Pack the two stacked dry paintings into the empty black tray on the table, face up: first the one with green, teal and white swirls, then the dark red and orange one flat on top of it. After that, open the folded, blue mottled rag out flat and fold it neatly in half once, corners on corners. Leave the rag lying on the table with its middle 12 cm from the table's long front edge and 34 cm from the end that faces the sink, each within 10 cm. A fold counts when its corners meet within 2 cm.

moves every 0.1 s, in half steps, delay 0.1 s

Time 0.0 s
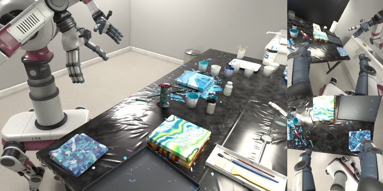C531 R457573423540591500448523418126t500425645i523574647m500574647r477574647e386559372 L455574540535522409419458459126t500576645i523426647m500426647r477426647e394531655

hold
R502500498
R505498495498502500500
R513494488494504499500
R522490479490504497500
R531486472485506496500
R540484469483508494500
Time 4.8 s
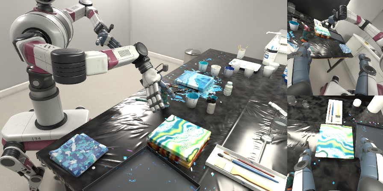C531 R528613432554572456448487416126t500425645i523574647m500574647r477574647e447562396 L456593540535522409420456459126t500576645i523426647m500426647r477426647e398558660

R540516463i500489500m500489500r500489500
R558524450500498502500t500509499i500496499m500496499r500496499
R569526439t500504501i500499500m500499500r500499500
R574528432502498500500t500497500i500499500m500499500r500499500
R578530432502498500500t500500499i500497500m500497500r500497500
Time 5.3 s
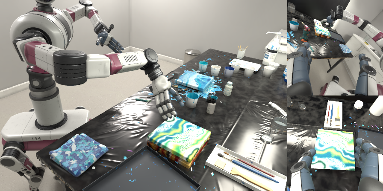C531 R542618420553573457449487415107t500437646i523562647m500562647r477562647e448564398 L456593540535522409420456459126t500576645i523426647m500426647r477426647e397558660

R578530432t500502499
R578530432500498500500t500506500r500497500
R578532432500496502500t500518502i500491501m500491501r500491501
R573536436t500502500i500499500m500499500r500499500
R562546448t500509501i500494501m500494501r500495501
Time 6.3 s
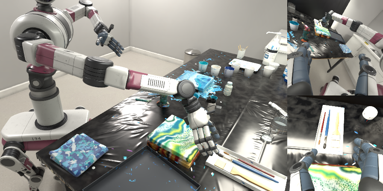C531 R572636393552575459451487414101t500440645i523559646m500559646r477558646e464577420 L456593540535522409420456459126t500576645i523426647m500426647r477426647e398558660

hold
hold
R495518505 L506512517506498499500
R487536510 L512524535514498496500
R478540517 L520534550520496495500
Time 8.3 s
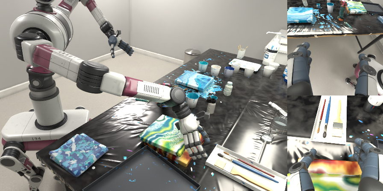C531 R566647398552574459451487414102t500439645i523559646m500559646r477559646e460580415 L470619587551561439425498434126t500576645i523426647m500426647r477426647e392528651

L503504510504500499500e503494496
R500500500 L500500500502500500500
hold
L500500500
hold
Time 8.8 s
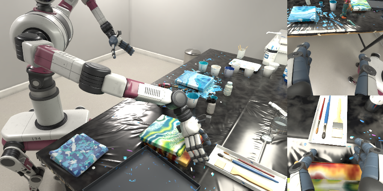C531 R567649398553574459451487414102t500439645i523559646m500559646r477559646e461581416 L471620590552562441425500434126t500576645i523426647m500426647r477426647e392527651

R500502500
R500506500
R500510500
R500510500
R500508500
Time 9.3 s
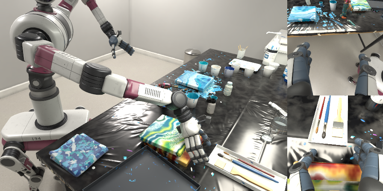C531 R567650398553574459451487414102t500439645i523559646m500559646r477559646e461582416 L471620590552562441425500434126t500576645i523426647m500426647r477426647e392527651

R500508500
R500510498
R500510500
R500512500
R500500500
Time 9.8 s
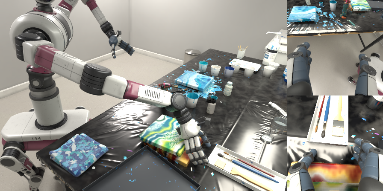C531 R567652398553574459451488414102t500440645i523559646m500559646r477559646e461583417 L471620590552562441425500434126t500576645i523426647m500426647r477426647e392527651

Rt500499500
hold
hold
hold
hold
R482498514
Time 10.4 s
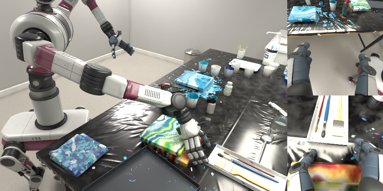C531 R567652398553574459451487414102t500439645i523559646m500559646r477559646e461582417 L471620590552562441425500434126t500576645i523426647m500426647r477426647e392527651

R461494529
R443494542
R432498553
R427502558
R427502558
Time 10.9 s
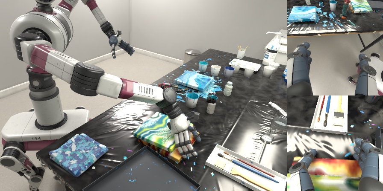C531 R554651408553574458451487414102t500439645i523559646m500559646r477559646e454577404 L471620590552562441425500434126t500576645i523426647m500426647r477426647e392527651

R425502558
R425500558
R429500559500498502500
R431502561500494502500e484504484
R429502563500492502500
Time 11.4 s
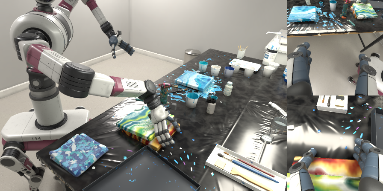C531 R535650423554574459452487413102t500439645i523559646m500559646r477559646e448575398 L471620590552562441425500434126t500576645i523426647m500426647r477426647e392527651

R429502561500490502500
R429502561500488502500t500500501r500500501
R429502559500490500500
R427502558500490500500
R426502556500488502500
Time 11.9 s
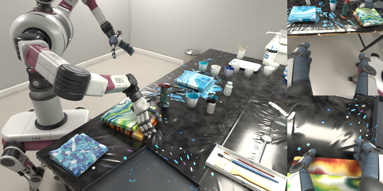C531 R516651440557574464460487409102t500439645i523559646m500559646r477559647e447576397 L471620590552562441425500434126t500576645i523426647m500426647r477426647e392527651

R428502554500490502500
R430502549500490502500
R443502540500492500500e503514506
R459502527500494500500t500501499r500500499
R480500515
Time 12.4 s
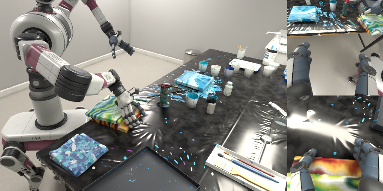C531 R498651452560574470468487406102t500439646i523559646m500559646r477559647e447578398 L471620590552562441425500434126t500576645i523426647m500426647r477426647e392527651

R493502505
hold
R500500500
Rt500499499
R500496500 L500496500
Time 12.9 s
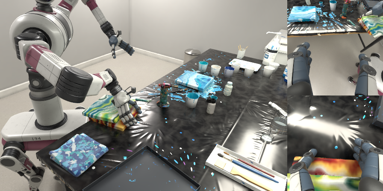C531 R496651453560574470469487406101t500440645i523559646m500559646r477559646e448578398 L471620590552562441425500434126t500576645i523426647m500426647r477426647e392527651

R502484500t500499500e503470506 L500484500500500498500e490492501
R502468500500500498500e502442512 L498468500e484482502
R502452502e496422517 L498454500500500498500e482470500
R498446500e492416517 L498448500e485458496
R500446500500500500500e490416515 L500446500e487452492
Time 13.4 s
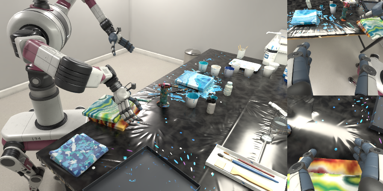C531 R497642454561573470469488406102t500439645i523559646m500559646r477559646e447563401 L471612590554561441425501434126t500576645i523426647m500426647r477426647e388521651

R500450500e490422515 L500450500e489454491
R500456500e492430515 L500456500e493458495
R500460500e492436515 L500460500e496462497
R500460500e492434515 L500458502e496460497
R498460500500500502500e494434517 L500460500e498460496
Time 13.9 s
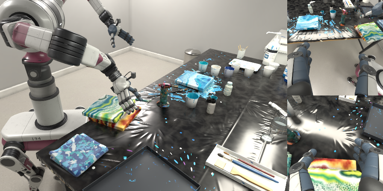C531 R497630453561573470469488406102t500439645i523559646m500559646r477559646e445544405 L471599589553561441425501434126t500576645i523426647m500426647r477426647e386509649

R498460500e496436517 L500460500e498462496
R500464500e496442515 L500464500e498466498
R500462500500500502500e498440514 L502462502500500502500e498464498
R500464500e500440516 L500462500e498464500
R498464500e502440518 L500464500e498466502
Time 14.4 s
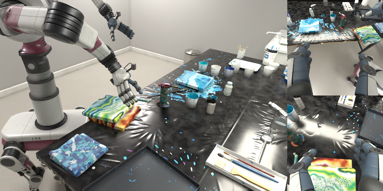C531 R497619453560574470469487406102t500439645i523559646m500559646r477559646e444528409 L471588590553561441425500434126t500576645i523426647m500426647r477426647e386499648

R498472500e505444520 L500472500e501474506
R500482500e507454521 L500482500e501484506
R500494500500500502500e506474515 L500494500e501496504
R500500500e503490508 Le500502500
hold
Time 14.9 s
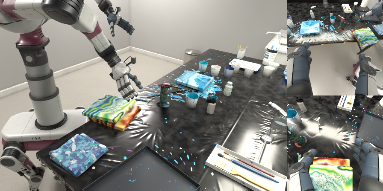C531 R496615453560574470469487406102t500439645i523559646m500559646r477559646e445519413 L471584590553561441425500434126t500576645i523426647m500426647r477426647e386496649

L500498500
hold
Re497510492
Re491536475
R500500500e481560460
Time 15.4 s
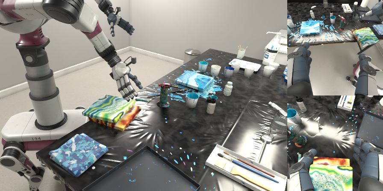C531 R497614454560574470469487406102t500439645i523559646m500559646r477559646e444521411 L471583590553561441425500434126t500576645i523426647m500426647r477426647e386496649

Re477572459
Re473572459
Re474566467
Re475564475
Re473566479
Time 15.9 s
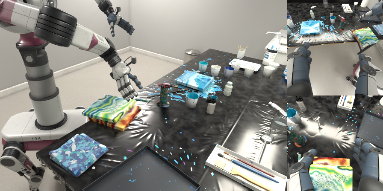C531 R496614454559575470469487406102t500439645i523559646m500559646r477559646e438539402 L471583590553561441425500434126t500576645i523426647m500426647r477426647e386496649

Re474566485
Re472564485
R502500500e473562491
Re473562495
Re472562500
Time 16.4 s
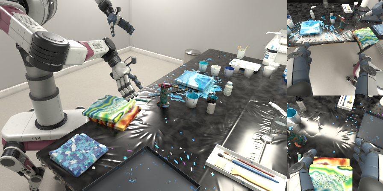C531 R497614454559575470469487406102t500439645i523559646m500559646r477559646e431556399 L471583590553561441425500434126t500576645i523426647m500426647r477426647e386496649

Re472562504
R500498500e470562506
Re471564512
Re470564516
R496500502496498499500t500506500i500493500m500493500r500493500e472558518
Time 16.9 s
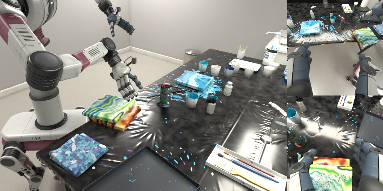C531 R496614453559575471469487406102t500439645i523559646m500559646r477559646e423573401 L471583590553561441425500434126t500576645i523426647m500426647r477426647e386496649

R485504506490494499500t500512500i500487500m500487500r500487500e484536514
R473506513484490500500t500512500i500487500m500487500r500487500e495516509
R460508521478484503500t500509500i500487500m500487500r500487500e501508510
R451510526472480504500t500506500i500487500m500487500r500487500e504510514
R447512529468478504500t500505500i500494500m500494500r500494500
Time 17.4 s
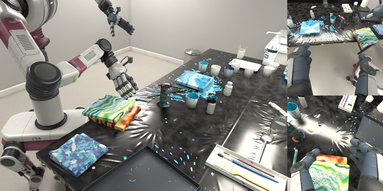C531 R490616457561571466478474406076t500450645i523544646m500544646r477544646e421579404 L471583590553561441425500434126t500576645i523426647m500426647r477426647e386496649

R445514529468478504500t500506500i500495500m500495500r500495500
R445514527466478504500t500509500i500496500m500496500r500496500
R447512527468480504500t500510500
R451510524472482504500t500504500i500496500m500496500r500496500
R457510524474482503500i500499500m500499500r500499500e477546527
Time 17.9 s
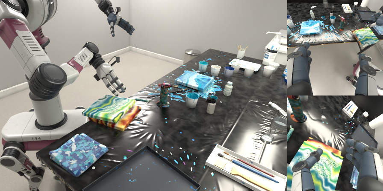C531 R476619464567562459497447415059t500460645i523536646m500536646r477536646e423582409 L471583590553561441425500434126t500576645i523426647m500426647r477426647e386496649

R457510526474482503500t500504500i500498500m500498500r500498500e418596539
R449512525470482506500t500513498i500494499m500494499r500494499e391608546
R442514521466480504500t500503500i500499500m500499500r500499500e402582541
R444514523466478502500i500502500m500502500r500502500e425556532
R445514527468478502500e439540526
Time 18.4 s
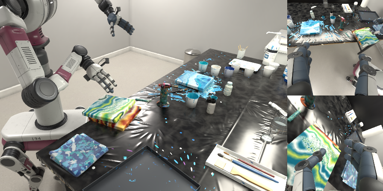C531 R463621470572554456514427433048t500466644i523532646m500532646r477532646e402603419 L471583590553561441425500434126t500576645i523426647m500426647r477426647e386496649

R443512527468478504500e448530523
R443512527466478504500e454524520
R445514527466478504500t500499500e458520517
R445516525468478504500e461516513
R445516525468478504500e465514511
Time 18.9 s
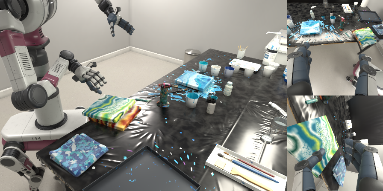C531 R448625478579544457528412462054t500464645i523535646m500535646r477536646e390609424 L471583590553561441425500434126t500576645i523426647m500426647r477426647e386496649

R452532522472480504500e455514510
R462560519478486503500e431514511
R473582513486492502500e415514515
R485592506e418510519
R494584501500498500500e447506515
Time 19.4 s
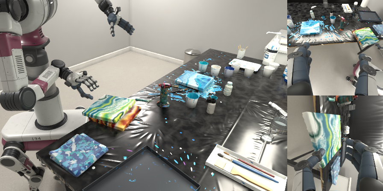C531 R438639483583537459534407484055t500463645i523535646m500535646r477536646e372613429 L471583590553561441425500434126t500576645i523426647m500426647r477426647e386496649

R498564500e479504509
R500538500
R498516500
hold
R500500500
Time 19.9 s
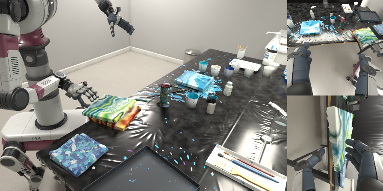C531 R437650483584537460533407484055t500463645i523535646m500535646r477536646e370613430 L471583590553561441425500434126t500576645i523426647m500426647r477426647e386496649

hold
R507500495t500505500i500495500m500495500r500495500
R521500489
R530500486
R530500486t500505500i500496500m500496500r500496500
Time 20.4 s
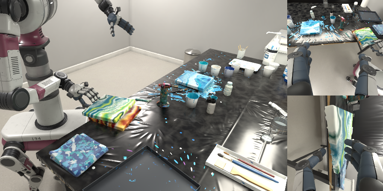C531 R441650481584537460534407484047t500467645i523531646m500531646r477532646e372613429 L471583590553561441425500434126t500576645i523426647m500426647r477426647e386496649

R521500491t500505500i500496500m500496500r500496500
R510500497t500505500i500496500m500496500r500496500
Rt500505500i500496500m500496500r500496500
Rt500505500i500496500m500496500r500496500
Rt500505500i500496500m500496500r500496500
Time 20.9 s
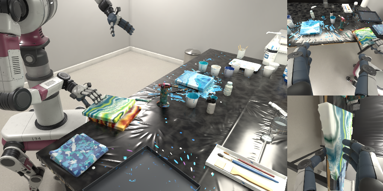C531 R444650480584537460534407484035t500473645i523526646m500526646r477526646e374612428 L471583590553561441425500434126t500576645i523426647m500426647r477426647e386496649

Rt500505500i500496500m500496500r500496500
Rt500505500i500496500m500496500r500496500
Rt500505500i500496500m500496500r500496500
Rt500505500i500496500m500496500r500496500
Rt500499500i500496500m500496500r500496500
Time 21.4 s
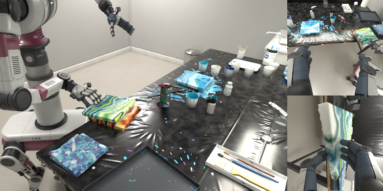C531 R444650480584537460534407484024t500479645i523521646m500521646r477521646e374612428 L471583590553561441425500434126t500576645i523426647m500426647r477426647e386496649

Rt500499500i500496500m500496500r500496500
Ri500496500m500496500r500496500
Ri500496500m500496500r500496500
Ri500501500m500501500r500496500
Rt500511497i500496499m500496499r500496499
Rt500522491i500491497m500491497r500491497
R502488498500500498500t500530485i500485494m500485494r500487494
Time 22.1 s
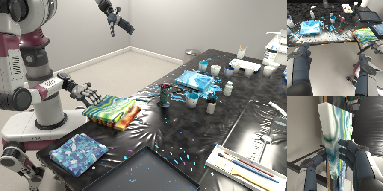C531 R444650480584537460534407484020t500479645i523517646m500517646r477516647e374612428 L471583590553561441425500434126t500576645i523426647m500426647r477426647e386496649

R504466498497500494500t500526486r500486493e498498496
R508444497495500489500t500524488i500484494m500484494r500484494e501498494
R508430497494500487500t500521490m500484494r500484494e507498493
R509424495492500485500t500518492i500485494e511496493
R510422497492500483500i500485494m500485494r500485494e505496495
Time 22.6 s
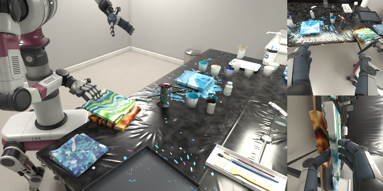C531 R445638479587529459526404488007t500489641i523514646m500514646r477514646e375612426 L471583590553561441425500434126t500576645i523426647m500426647r477426647e386496649

R510430497492500485500e490500501
R506444497495500489500e484502502
R504464498497500492500e492502501
R502484500497500494500t500515494i500485493m500485493r500484493
hold
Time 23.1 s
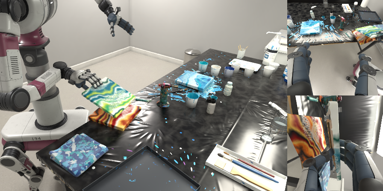C531 R447623478589518458517402492006t500490640i523514646m500514646r477514646e373612426 L471583590553561441425500434126t500576645i523426647m500426647r477426647e386496649

R500500500
hold
R505500489500502498500
R514502468500504498500t500514495i500484493m500484493
R523502445500506500500
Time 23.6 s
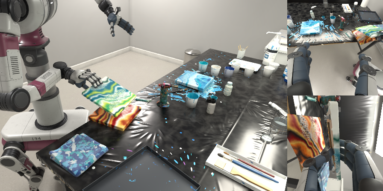C531 R448623476589517457515401492006t500490641i523514646m500514646r477513646e374611424 L471583590553561441425500434126t500576645i523426647m500426647r477426647e386496649

R533504423500508500500e508476451
R539504410500510500500e507472445
R540504404500510498500e509468442
R540504402500510498500e511464442
R542506400500512500500e511462446
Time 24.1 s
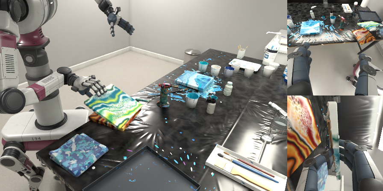C531 R457624454585517450515401491006t500489642i523513646m500513646r477513646e376603409 L471583590553561441425500434126t500576645i523426647m500426647r477426647e386496649

R542506400500512500500e512462450
R542504402500512500500e524456449
R542504402498510500500e535450445
R544504402498510500500e546442446
R542506402500512500500e548438450
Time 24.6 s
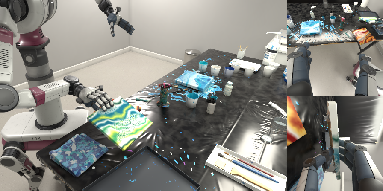C531 R468626428580517442514401490007t500488642i523513646m500513646r477513646e384590395 L471583590553561441425500434126t500576645i523426647m500426647r477426647e386496649

R542504400500512500500e539442459
R542504400500512500500e532446466
R542504402500510500500e525454473
R542504402500510500500t500514495r500485492e525456477
R542504402500512500500
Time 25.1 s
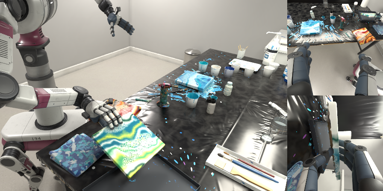C531 R479628401573517434513401489007t500488642i523512646m500512646r477512646e392577386 L471583590553561441425500434126t500576645i523426647m500426647r477426647e386496649

R540508404500510500500
R537518411500508500500
R536526419
R535536427500502500500e507512509
R528538438e506516513
